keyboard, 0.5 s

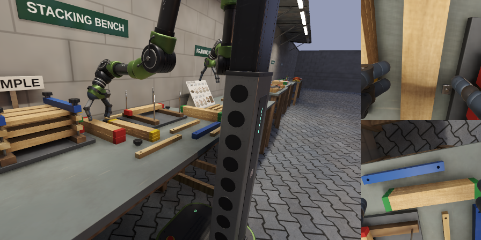R 208 91 1392, 0 100 0, 77 0 -64, 126, tips 0 -75 146, 12 74 147, -12 74 147. L -392 256 900, 0 100 0, -57 0 -82, 72, tips 0 45 146, 12 -44 146, -12 -44 146. Base. Camera 354, 1 28 96, 100 -4 0

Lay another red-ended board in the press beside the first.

L> f2
